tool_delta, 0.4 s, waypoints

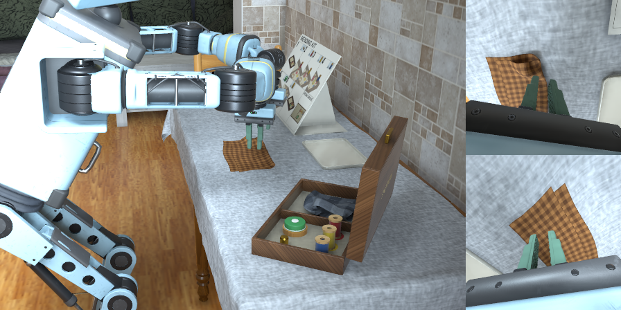R 60 593 1554, -1 100 4, -98 -1 21, 18. L 96 591 1724, -9 100 -4, 97 8 -21, 18. Base. Camera 658, 0 37 93, 100 1 0

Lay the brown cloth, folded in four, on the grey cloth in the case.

R504560492507493542503 L480497494504496542503 B500500500
